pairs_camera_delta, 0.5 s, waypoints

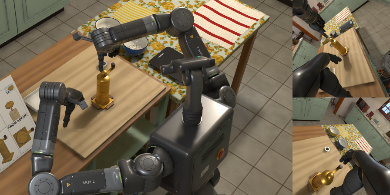R -166 -146 1940, -10 69 72, 22 -69 69, 78, tips 15 -1 124, 24 91 126, 6 93 125, -10 40 66, -21 39 60. L -264 57 1766, -10 69 72, -39 64 -67, 96, tips 15 12 123, 23 -106 124, 6 -106 125, -10 -40 66, -21 -39 60. Base. Camera 1571, 9 -69 -72

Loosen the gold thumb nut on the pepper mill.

R: position x=-4 y=+18 z=+22 rotation rx=-2.2 ry=+16.1 rz=+17.2 grip=-14 thumb thumb_x=+0 thumb_y=+13 thumb_z=+0 index index_x=+0 index_y=-6 index_z=-1 middle middle_x=+0 middle_y=-7 middle_z=-1 ring ring_x=+0 ring_y=+0 ring_z=-1 little little_x=+0 little_y=+0 little_z=+0 | L: position x=+1 y=-1 z=+0 thumb thumb_x=+0 thumb_y=+0 thumb_z=+0 index index_x=+0 index_y=+0 index_z=+0 middle middle_x=+0 middle_y=+0 middle_z=+0 ring ring_x=+0 ring_y=+0 ring_z=+0 little little_x=+0 little_y=+0 little_z=+0 | base forward=+0 left=+0 turn_left=+0.0
